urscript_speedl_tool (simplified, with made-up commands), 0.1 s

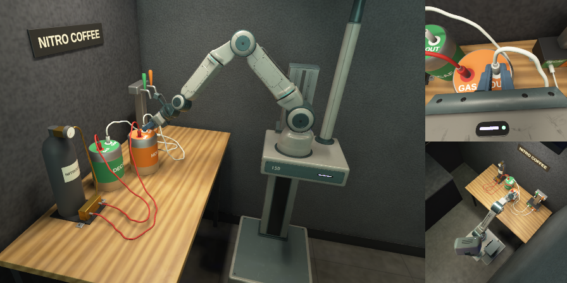R -291 528 1161, -77 62 16, 20 0 98, 14. Base. Camera 738, 2 45 89, 100 -4 0

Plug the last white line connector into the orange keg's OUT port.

speedl(in_tool([0.029, 0.000, -0.024, 0.00, 0.00, 0.00]), a=5)
rq_move(254)
set_base([0.000, 0.000, 0.00])
